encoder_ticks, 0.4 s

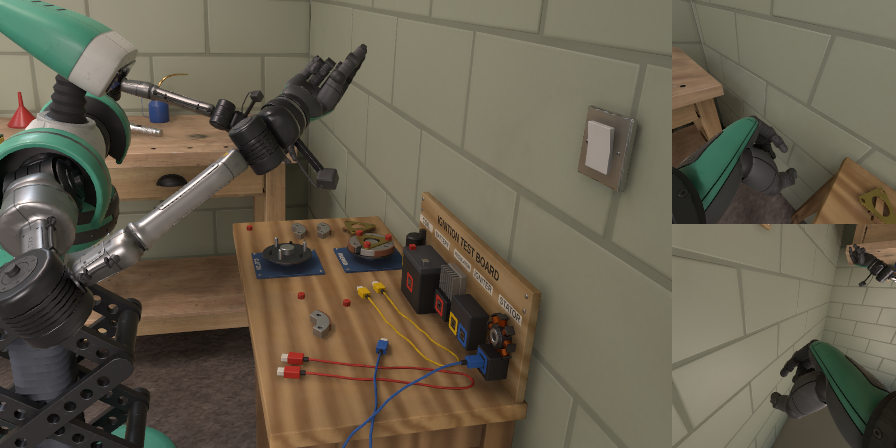R joints 32 78 8 111 -14 20 -27, 552 -318 495, 66 10 74, 22 92 -32, 15, tips 15 26 125, 15 68 125, 7 44 74, -10 41 66, -22 39 60. L joints 28 105 -24 122 46 -44 130, 560 409 142, 61 -36 -71, -50 -86 1, 15, tips 14 -26 124, 15 -68 125, 7 -43 74, -10 -41 66, -22 -39 60. Torso joints 179. Base. Camera 311 -1246 598, 21 91 -36, 98 -21 3
2411,2940,2138,3314,1889,2275,1745,15,15,26,125,15,68,125,7,44,74,-10,41,66,-22,39,60,2371,3242,1779,3433,2570,1552,3529,15,14,-26,124,15,-68,125,7,-43,74,-10,-41,66,-22,-39,60,179,0,0,2048

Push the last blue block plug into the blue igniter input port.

2387,2699,2051,3294,2237,1904,1853,15,15,26,125,15,67,126,6,44,74,-10,41,66,-21,38,60,2371,3242,1777,3433,2569,1553,3531,15,14,-26,124,15,-68,125,7,-44,74,-10,-41,66,-21,-39,60,179,0,0,2048
